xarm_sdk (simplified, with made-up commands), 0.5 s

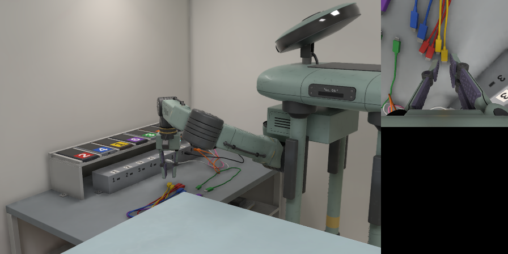R 600 158 50, 0 0 -100, 78 62 0, 22. Base. Camera -461 1153 570, 67 -70 -23, -73 -69 -2
arm.set_servo_cartesian([600.1, 157.9, 49.8, 179.8, -0.2, 128.3])
arm.set_gripper_position(157)
base.move(0.0, 0.0, 0.0)

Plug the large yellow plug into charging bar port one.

arm.set_servo_cartesian([599.3, 159.9, 20.1, 179.8, -0.2, 128.3])
